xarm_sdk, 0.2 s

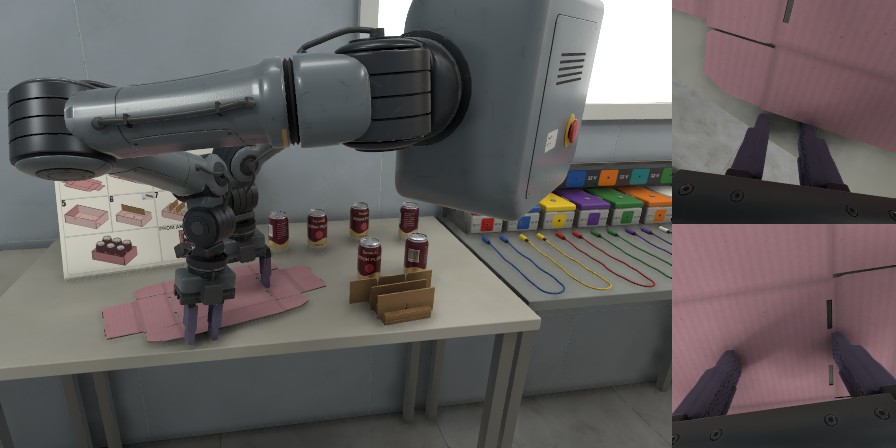R 466 89 15, 0 0 -100, -37 -93 0, 94. L 392 256 16, 4 16 -99, -33 -93 -17, 32. Base. Camera -229 675 511, 56 -74 -36, -79 -61 2
right.set_servo_cartesian([466.5, 89.1, 14.9, 180.0, -0.1, -21.8])
right.set_gripper_position(846)
left.set_servo_cartesian([391.6, 255.6, 16.5, -170.4, 1.2, -19.5])
left.set_gripper_position(286)
base.move(0.0, 0.0, 0.0)

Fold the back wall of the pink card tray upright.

right.set_servo_cartesian([461.6, 87.4, 3.8, 179.4, 0.0, -20.6])
right.set_gripper_position(850)
left.set_servo_cartesian([392.4, 250.6, 20.6, -173.0, 0.1, -12.5])
left.set_gripper_position(289)
base.move(-0.1, 0.1, 0.0)
